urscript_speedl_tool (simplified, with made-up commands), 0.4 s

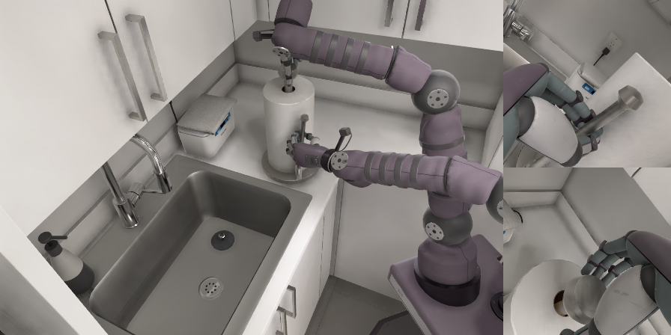R 49 609 1009, 1 100 0, -1 0 100, 72, tips 15 -2 140, 21 85 141, 4 85 141, -13 87 136, -27 89 121. L 83 772 926, -8 23 97, 100 0 8, 0, tips 13 -36 138, 20 -42 140, 5 -43 140, -13 -54 136, -28 -50 121. Camera 975, -6 70 72, 100 9 0

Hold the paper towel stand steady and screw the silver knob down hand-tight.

right: speedl(in_tool([0.000, -0.003, -0.001, 0.00, 0.01, -1.52]), a=5)
right: rq_move(114)
right: set_thumb([0.000, 0.012, 0.000])
right: set_index([0.000, -0.012, 0.000])
right: set_middle([0.000, -0.012, 0.000])
right: set_ring([0.000, -0.013, 0.000])
right: set_little([0.000, -0.013, 0.001])
left: speedl(in_tool([0.000, 0.000, 0.000, 0.00, 0.00, 0.00]), a=5)
left: rq_move(255)
left: set_thumb([0.000, 0.000, 0.000])
left: set_index([0.000, 0.000, 0.000])
left: set_middle([0.000, 0.000, 0.000])
left: set_ring([0.000, 0.000, 0.000])
left: set_little([0.000, 0.000, 0.000])
